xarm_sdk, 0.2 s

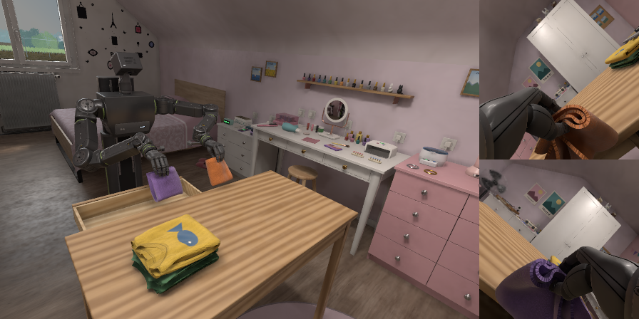R 684 -78 914, 59 1 -81, 81 0 59, 6, tips 13 31 105, 18 50 106, 2 49 106, -10 42 102, -23 42 92. L 681 195 915, 60 0 -80, -80 0 -60, 7, tips 13 -30 105, 18 -49 107, 3 -49 106, -11 -41 102, -24 -42 92. Base. Camera 1575 -502 1387, -67 64 -37, 66 75 8
right.set_servo_cartesian([683.5, -78.1, 913.8, 144.0, -0.2, 90.5])
right.set_gripper_position(63)
right.move_thumb(12.6, 31.1, 104.6)
right.move_index(17.7, 50.3, 106.1)
right.move_middle(2.4, 49.0, 106.5)
right.move_ring(-10.5, 42.5, 102.3)
right.move_little(-23.1, 42.2, 91.9)
left.set_servo_cartesian([680.7, 194.9, 915.1, -143.4, 0.0, -89.8])
left.set_gripper_position(69)
left.move_thumb(12.8, -29.8, 105.0)
left.move_index(18.3, -48.7, 106.7)
left.move_middle(2.8, -49.2, 105.9)
left.move_ring(-10.8, -40.9, 101.9)
left.move_little(-23.6, -41.6, 91.9)
base.move(0.0, 0.0, 0.0)

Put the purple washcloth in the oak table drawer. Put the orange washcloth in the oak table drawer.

right.set_servo_cartesian([676.7, -111.4, 914.8, 146.3, 0.1, 90.5])
right.set_gripper_position(0)
right.move_thumb(14.8, 49.4, 97.3)
right.move_index(16.9, 37.5, 101.3)
right.move_middle(3.5, 42.1, 103.7)
right.move_ring(-10.1, 40.3, 101.2)
right.move_little(-23.3, 42.6, 92.0)
left.set_servo_cartesian([674.1, 152.1, 914.9, -145.9, 0.1, -89.8])
left.set_gripper_position(0)
left.move_thumb(14.7, -49.9, 97.3)
left.move_index(16.9, -36.1, 101.7)
left.move_middle(3.5, -42.7, 103.0)
left.move_ring(-9.8, -38.7, 100.8)
left.move_little(-23.6, -41.7, 91.9)
base.move(-0.1, -0.1, 0.0)
